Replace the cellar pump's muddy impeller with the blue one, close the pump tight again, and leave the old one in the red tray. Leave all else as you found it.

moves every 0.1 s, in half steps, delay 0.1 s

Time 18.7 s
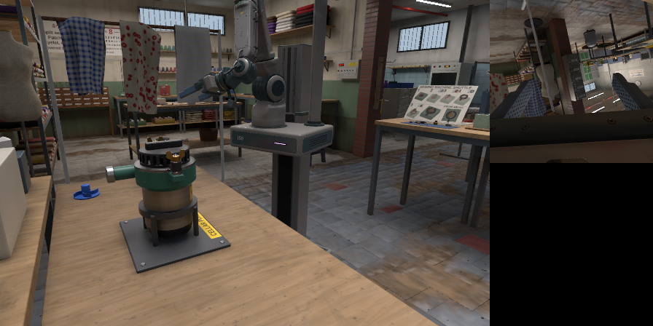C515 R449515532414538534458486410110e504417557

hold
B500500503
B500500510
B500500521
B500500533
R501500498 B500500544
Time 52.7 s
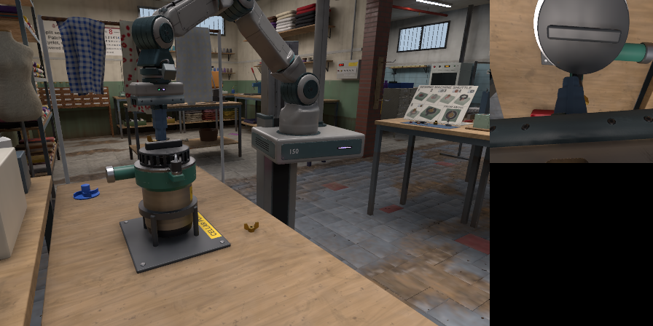C515 R451534428500600500421500439000e492441498

R457500537501498498500
R445500507501498498500
R450500480500496500500
R470500455
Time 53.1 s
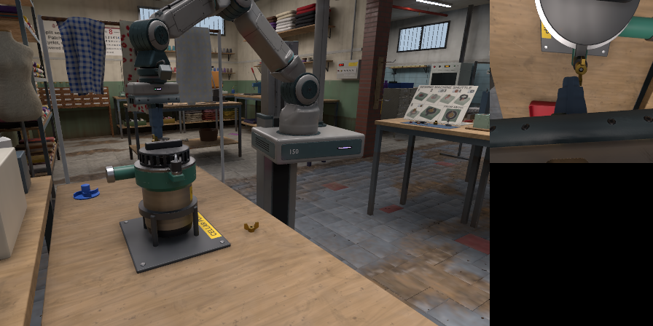C515 R444534435500600500422500437000e489441502

R494500444500496500500
R526500449
R546500468500496500500
R553500502
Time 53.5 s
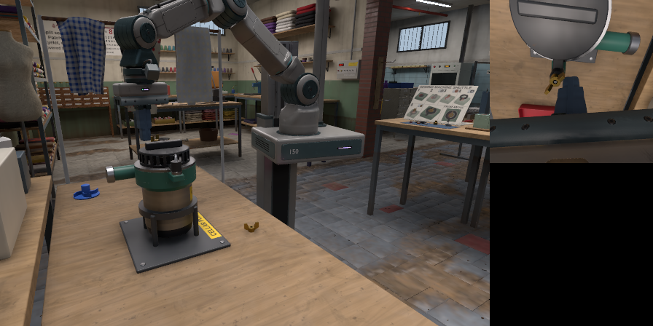C515 R442534425500600500424500435000e487447496

R547498525499498502500
R526500534500498500500
R509496528500496500500
R498486512
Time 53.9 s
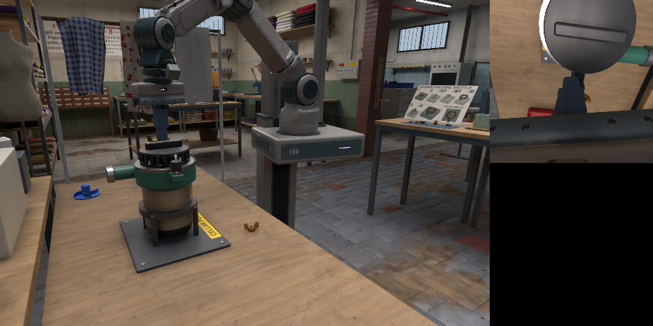C515 R451534428500600500425500434000e491441499

R494472501
R488474498
R479486501500500500540
R475498503500500500540
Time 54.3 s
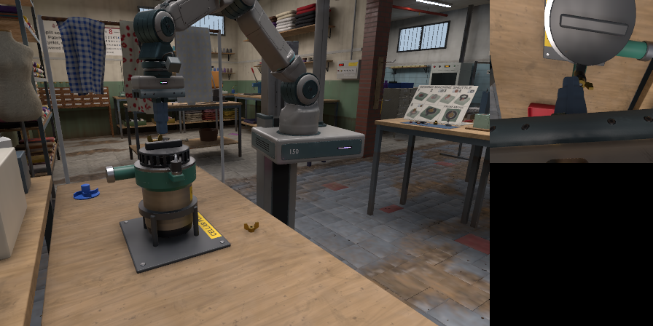C515 R449530429500600500426500433000e491440500

R479498501500500500533
R489500501
R496500499
hold
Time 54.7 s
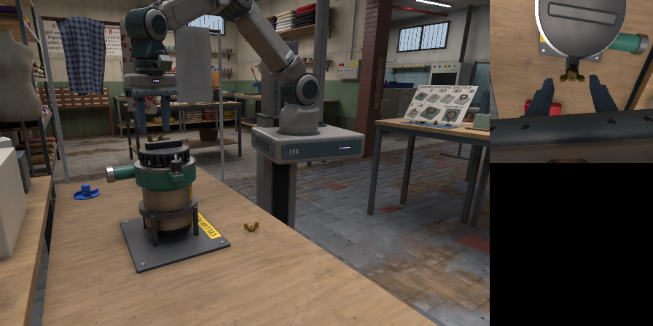C515 R446529430500600500426500433048e490441500

hold
hold
R500510500500510500500
R500518500500520500500
R500524500500516500500
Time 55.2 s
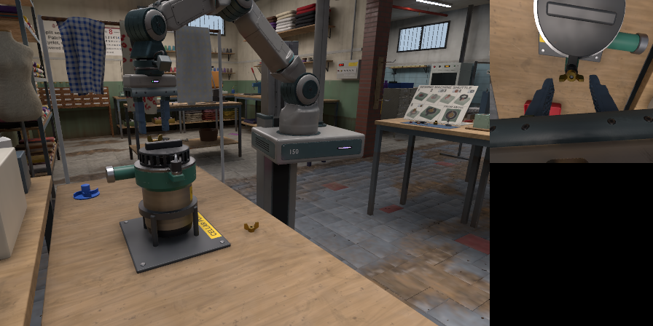C515 R445530430500600500424500435048e490442499

R500522500
R499514502500502500500
hold
R500500500
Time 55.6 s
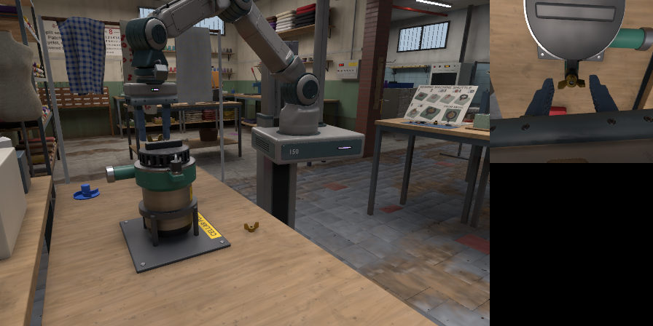C515 R445534430500600500420500440048e489443498

R500500500500500500460
R500500500500500500460
R500500500500500500465
hold
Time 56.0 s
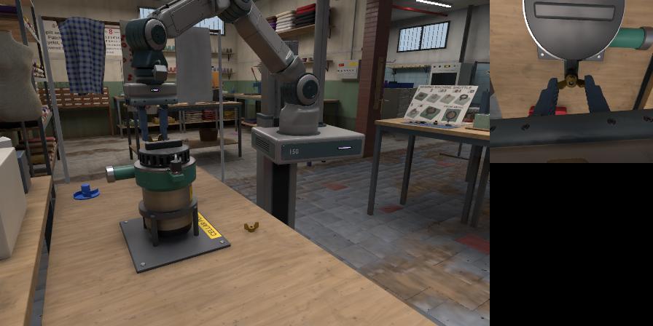C515 R445534430500600500420500441035e489443498

R500498500
R500488500
R500476500
R500468500
R500468500
